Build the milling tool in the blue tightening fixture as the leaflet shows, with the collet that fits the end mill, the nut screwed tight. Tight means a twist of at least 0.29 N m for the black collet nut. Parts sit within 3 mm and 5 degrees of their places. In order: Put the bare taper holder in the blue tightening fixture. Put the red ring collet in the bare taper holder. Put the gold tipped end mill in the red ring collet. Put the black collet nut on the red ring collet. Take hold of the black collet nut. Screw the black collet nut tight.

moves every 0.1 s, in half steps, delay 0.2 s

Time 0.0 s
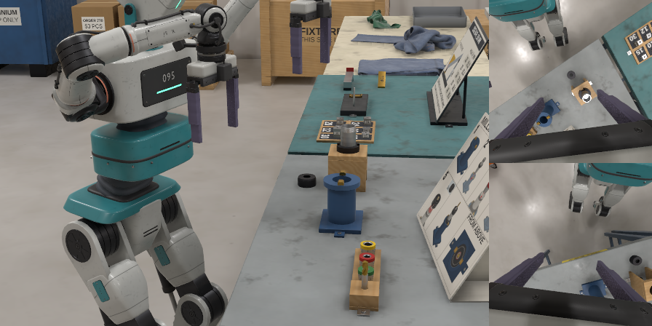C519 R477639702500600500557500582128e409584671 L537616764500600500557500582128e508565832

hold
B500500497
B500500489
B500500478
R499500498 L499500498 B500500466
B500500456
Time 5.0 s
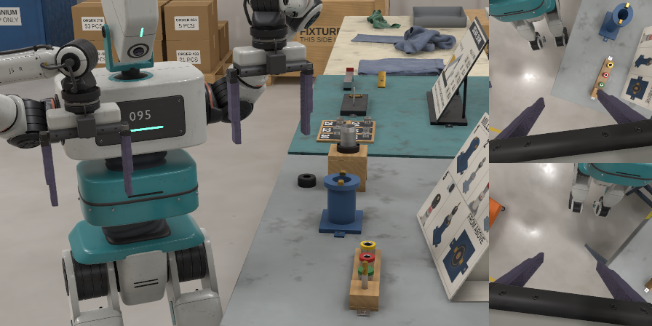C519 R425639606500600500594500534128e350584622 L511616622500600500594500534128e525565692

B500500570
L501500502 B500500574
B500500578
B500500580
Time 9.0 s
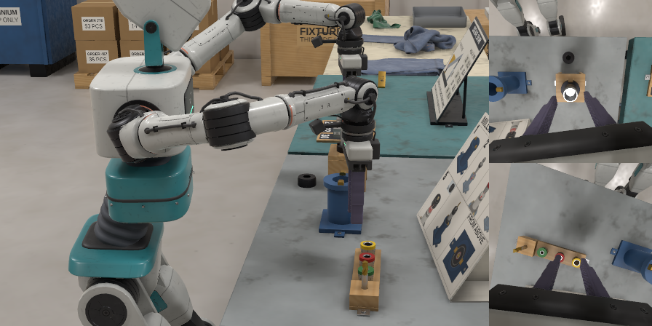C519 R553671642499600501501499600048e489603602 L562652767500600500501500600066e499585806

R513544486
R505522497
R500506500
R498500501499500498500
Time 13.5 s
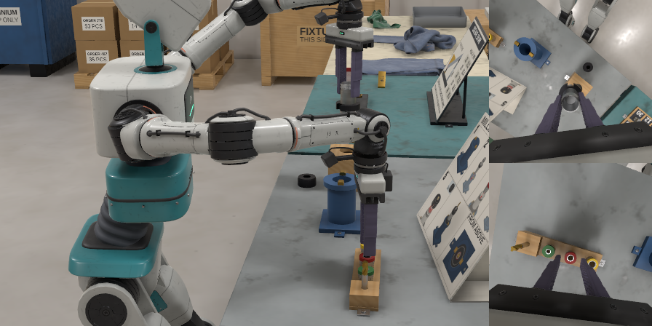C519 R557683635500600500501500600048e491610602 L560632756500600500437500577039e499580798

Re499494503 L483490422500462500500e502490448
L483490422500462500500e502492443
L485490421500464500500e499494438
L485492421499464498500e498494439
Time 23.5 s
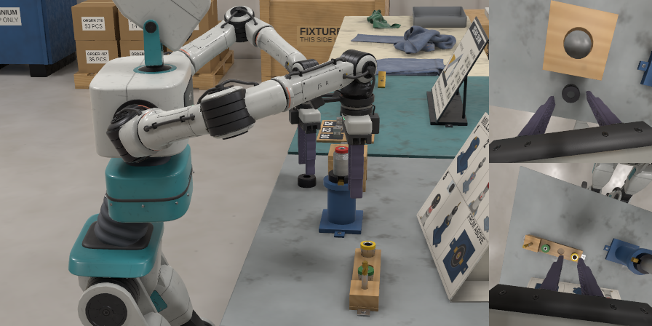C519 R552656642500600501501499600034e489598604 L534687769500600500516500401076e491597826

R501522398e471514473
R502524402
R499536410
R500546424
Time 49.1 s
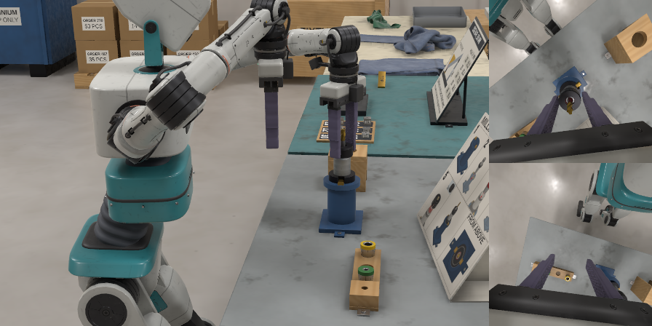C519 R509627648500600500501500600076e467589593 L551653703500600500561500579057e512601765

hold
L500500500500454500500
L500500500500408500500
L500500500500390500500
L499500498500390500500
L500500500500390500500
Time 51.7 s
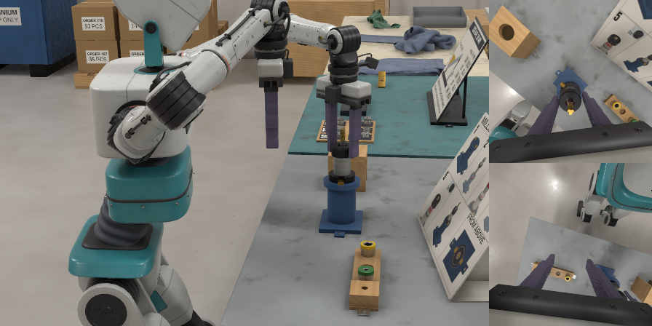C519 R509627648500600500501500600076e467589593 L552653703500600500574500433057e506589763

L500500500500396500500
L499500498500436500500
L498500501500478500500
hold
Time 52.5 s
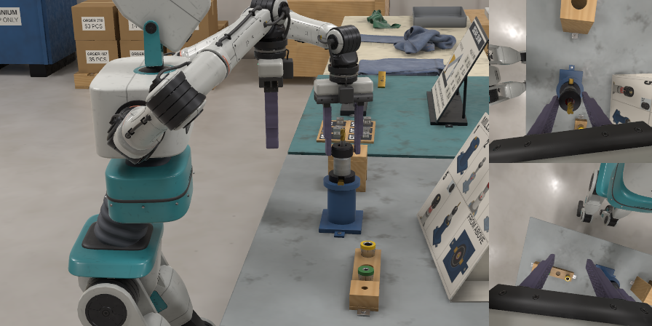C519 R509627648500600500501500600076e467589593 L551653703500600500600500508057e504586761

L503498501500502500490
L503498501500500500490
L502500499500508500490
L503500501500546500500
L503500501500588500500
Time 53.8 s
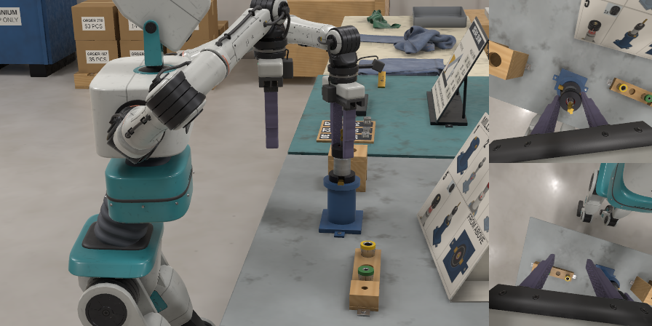C519 R509627648500600500501500600076e467589593 L551653703500600500525500403049e507591763

L503500501500612500500
L503500501500610500500
L503500501500610500500
L503500501500610500500
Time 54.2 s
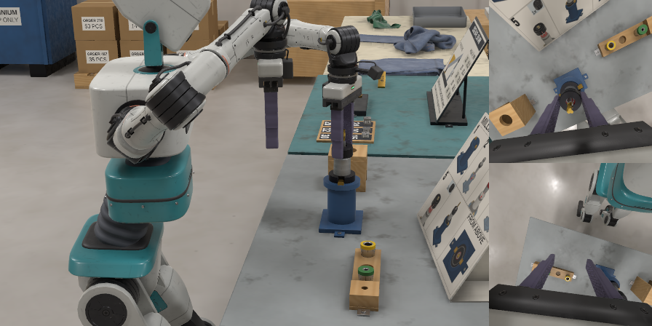C519 R509627648500600500501500600076e467589593 L551654703500600500445500417049e509594764

L503500501500610500500
L503500501500610500500
L503500501500610500500
L503500501500610500500
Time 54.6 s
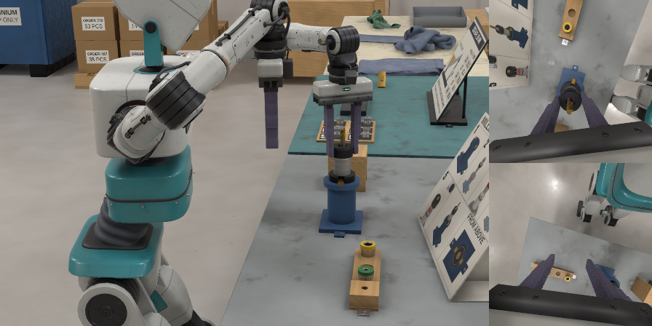C519 R509627648500600500501500600076e467589593 L551654703500600500401500485049e510596765

L503500501500610500500e501502497
L503500501500610500500
L503500501500610500500
L503500501500612500500
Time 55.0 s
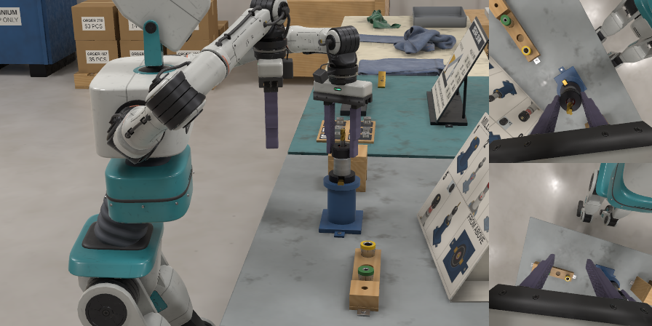C519 R509627648500600500501500600076e467589593 L551654703500600500422500563049e511598765

L503500501500612500500
L503498501500610500500
L503498501500610500500
L503498501500602500510
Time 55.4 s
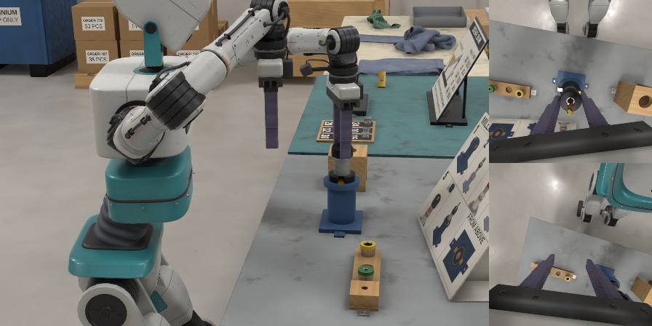C519 R509627648500600500501500600076e467589593 L551654703500600500496500600049e511600765

L503498501500566500508
L503498501500526500500
hold
L500500500500500500500
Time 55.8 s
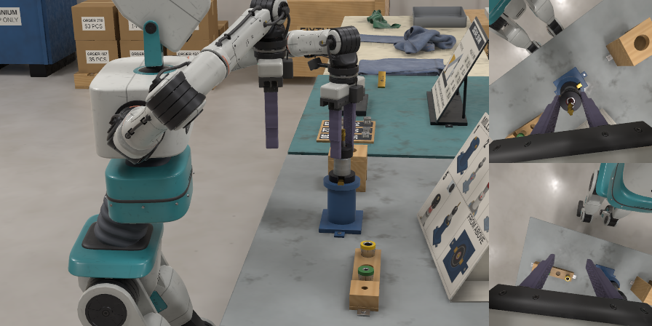C519 R509627648500600500501500600076e467589593 L551654703500600500561500580049e512602765

hold
L500500500
hold
hold
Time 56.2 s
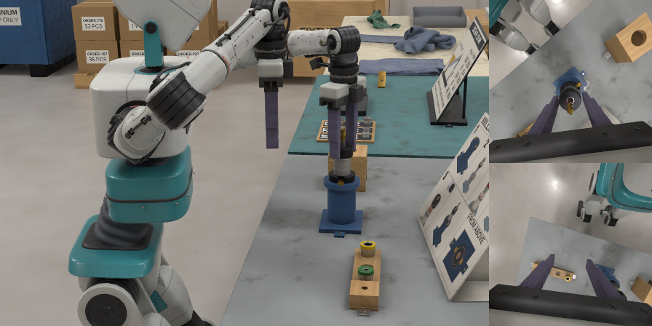C519 R509627648500600500501500600076e467589593 L551654703500600500562500578057e512602765

L500500500500454500500
L500500500500408500500
L500500500500390500500
L500500500500388500500
L500500500500390500500
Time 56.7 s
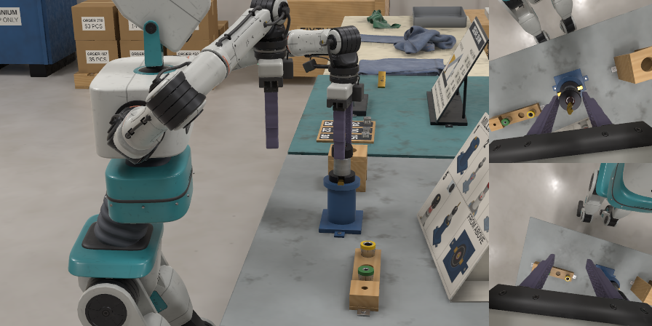C519 R509627648500600500501500600076e467589593 L551654703500600500523500597057e512601765

L500500500500390500500e496486500
L500500500500390500500
L500500500500390500500
L500500500500390500500
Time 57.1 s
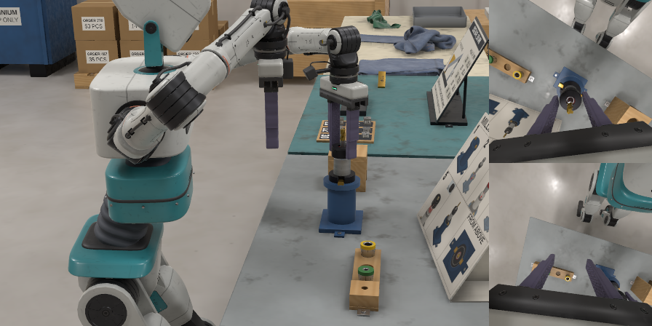C519 R509627648500600500501500600076e467589593 L552654703500600500443500582057e511599765

L500500500500390500500
L499500498500388500500
L500500500500388500500
L500500500500390500500
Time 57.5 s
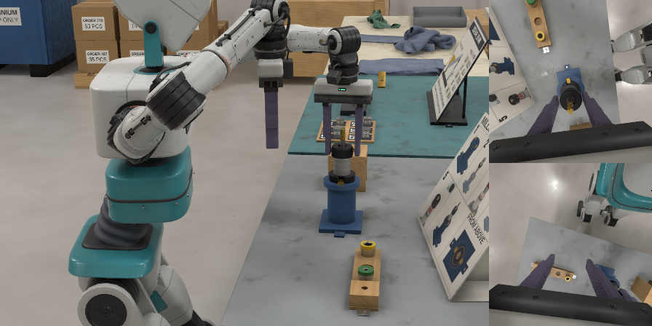C519 R509627648500600500501500600076e467589593 L551654703500600500401500513057e510597764

L500500500500390500500
L500500500500390500500e493482500
L500500500500390500500
L500498500502390499500
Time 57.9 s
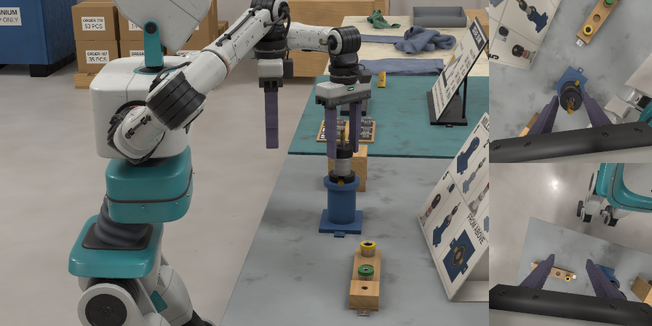C519 R509627648500600500501500600076e467589593 L551654703500600500425500434057e509595764

L500500500502390499500
L500500500500390500500
L500500500500390500500
L500500500500390500500
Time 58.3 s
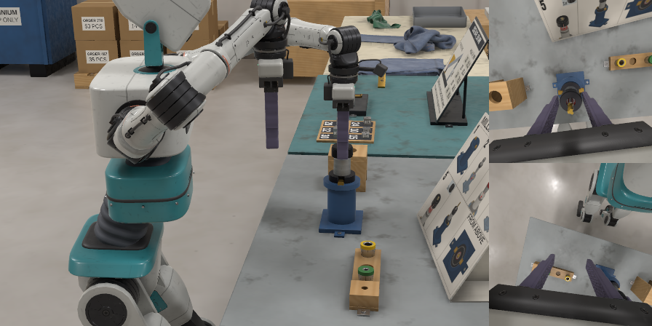C519 R509627648500600500501500600076e467589593 L551654703500600500498500400057e508592763

L500500500500390500500
L500500500500390500500
L500500500500396500500
L500500500502436499500
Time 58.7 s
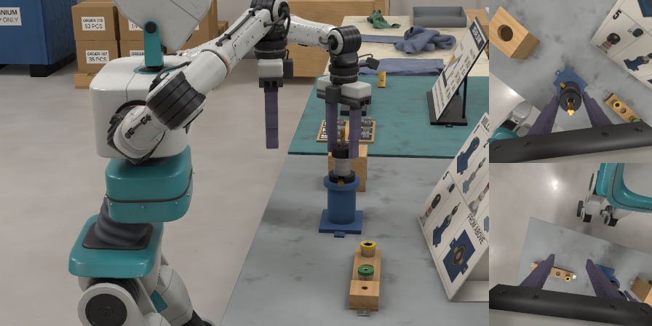C519 R509627648500600500501500600076e467589593 L552654703500600500573500431057e507590763

L500500500500478500500
hold
L500500500500500500460
L500500500500500500460
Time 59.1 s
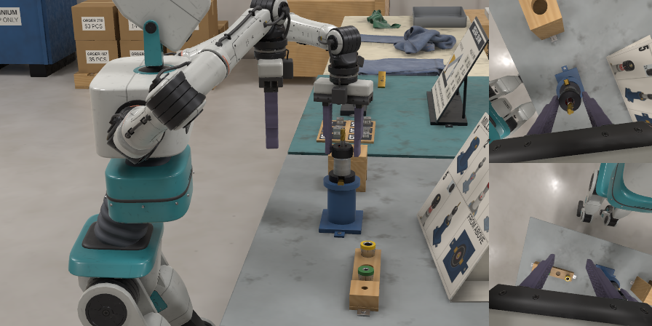C519 R509627648500600500501500600076e467589593 L552654703500600500594500465057e506588762

L500500500500500500460
L500500500500500500460
L502500499500508500490
L502500499500548500490
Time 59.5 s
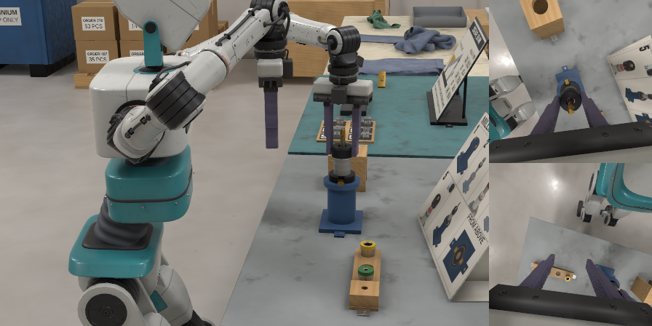C519 R509627648500600500501500600076e467589593 L551654703500600500594500465049e506588762

L502500499500588500490
L502500499500608500500
L502500499500612500500
L502500499500612500500e504508502
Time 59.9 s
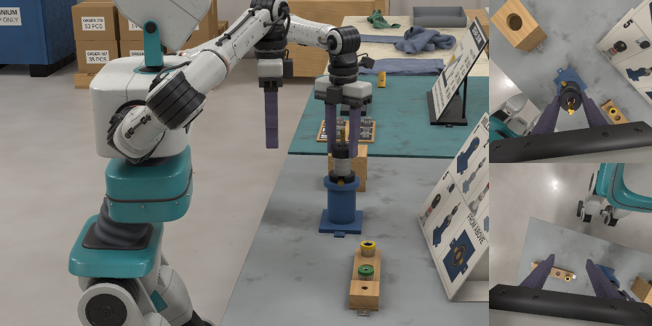C519 R509627648500600500501500600076e467589593 L551654703500600500569500428049e507589763

L500500500500610500500
L500500500500610500500
L501500502500610500500
L501500502500610500500
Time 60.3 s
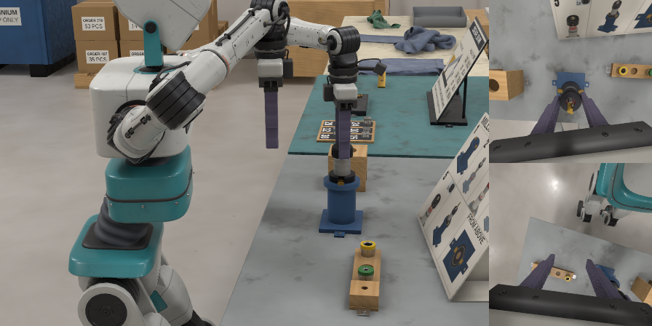C519 R509627648500600500501500600076e467589593 L551654703500600500493500400049e508592764

L501500502500610500500
L501500502500612500500
R500500500 L501500502500612500500
L501500502500610500500
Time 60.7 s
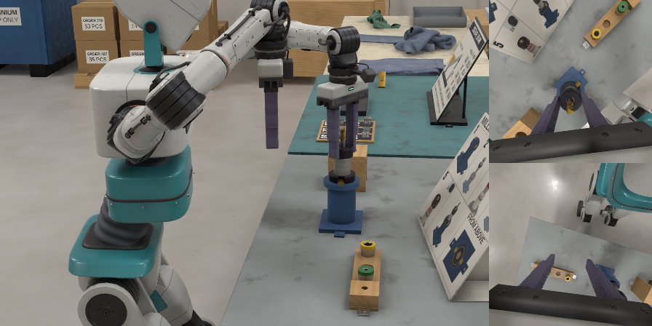C519 R509627648500600500501500600076e467589593 L551654702500600500421500439049e509595764

L501500502500610500500
L503500501500610500500
L503500501500610500500
L503500501500610500500
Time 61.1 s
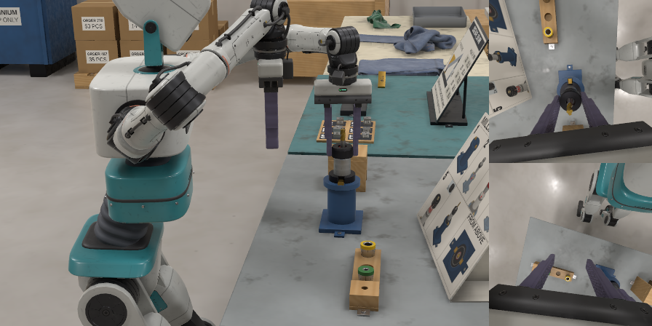C519 R509627648500600500501500600076e467589593 L551654702500600500402500518049e510597765

L503500501500610500500
L503500501500610500500e500502500
L503500501500610500500
L503500501500612500500
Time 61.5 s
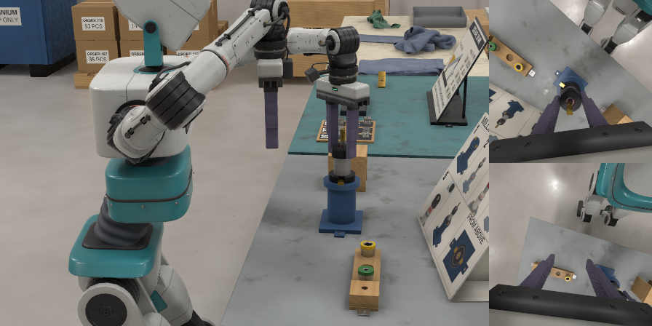C519 R509627648500600500501500600076e467589593 L551654703500600500447500585049e511600765

L503500501500612500500
L503500501500610500500
L503500501500602500510
L503500501500566500507
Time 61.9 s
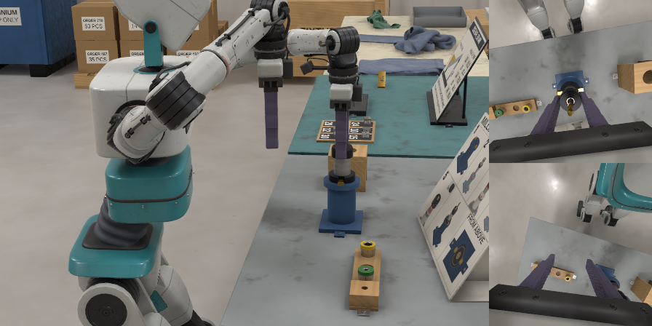C519 R509627648500600500501500600076e467589593 L551654703500600500528500596049e512601765

L503500501500526500500
hold
hold
L499500498
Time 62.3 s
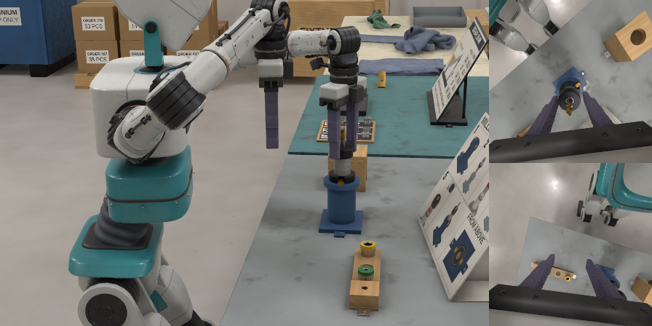C519 R509627648500600500501500600076e467589593 L552654703500600500564500577059e512602765

hold
hold
L500500500500454500500
L500500500500408500500
L500500500500392500500
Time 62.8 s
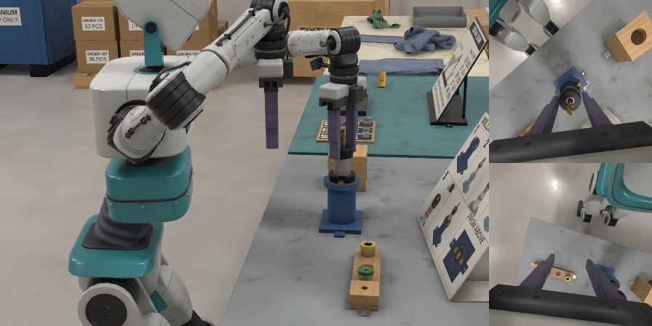C519 R509627648500600500501500600076e467589593 L551654703500600500564500577056e512602765

L500500500500390500500
L500500500500388500500
L500498500500388500500e496486498
L500498500500390500500
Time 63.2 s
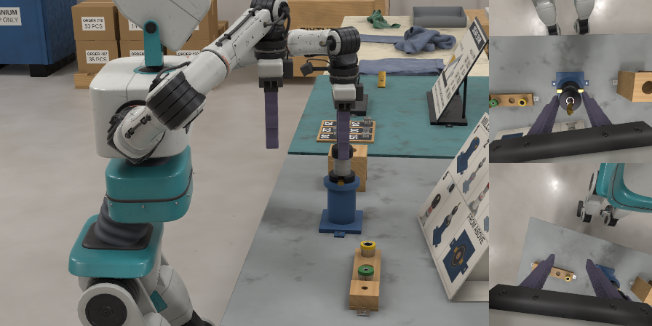C519 R509627648500600500501500600076e467589593 L551654703500600500493500600056e512601765

L500500500500390500500
L500500500500390500500
L500500500500390500500
L500500500500390500500
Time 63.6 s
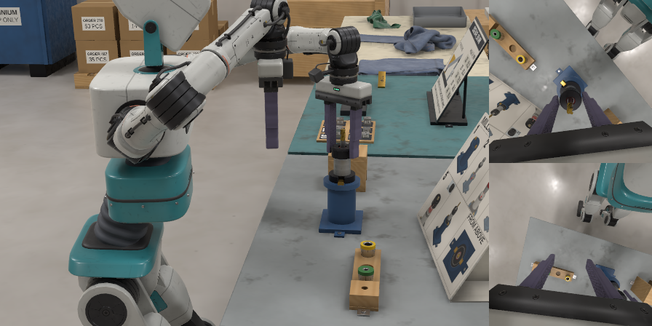C519 R509627648500600500501500600076e467589593 L551654703500600500421500562056e511598765

L500500500500390500500
L500500500500390500500
L500500500500390500500e492484502
L500500500499390498500
